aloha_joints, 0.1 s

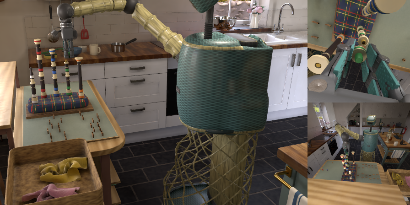R joints 137 42 53 93 122 87 33, 757 -275 317, 0 -1 -100, 11 -99 1, 25. Torso joints 587. Base. Camera 724 1599 741, -22 -91 -36, -97 23 1
[2.389, 0.733, 0.918, 1.625, 2.132, 1.524, 0.572, 0.22, 0.587, 0.000, 0.000, 0.000]

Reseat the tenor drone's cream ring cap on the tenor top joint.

[2.393, 0.736, 0.918, 1.630, 2.135, 1.528, 0.574, 0.00, 0.587, 0.000, 0.000, 0.000]
